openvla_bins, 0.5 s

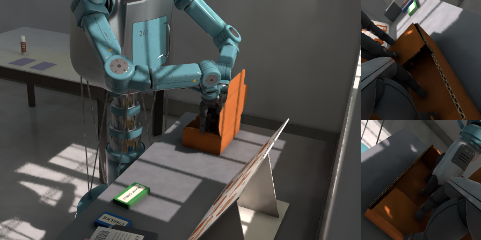R 86 27 1572, -15 97 18, 38 -11 92, 18, tips 15 20 125, 15 64 125, 6 43 73. L 122 38 1693, 2 92 39, 25 -38 89, 18, tips 15 -23 124, 15 -69 125, 6 -44 74. Base. Camera 763, 5 -90 -42

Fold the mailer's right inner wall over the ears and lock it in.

130 130 135 129 128 129 20 129 132 128 128 125 128 128 128 127 128 128 128 128 128 128 38 128 128 128 128 128 128 128 128 128 128 128 128
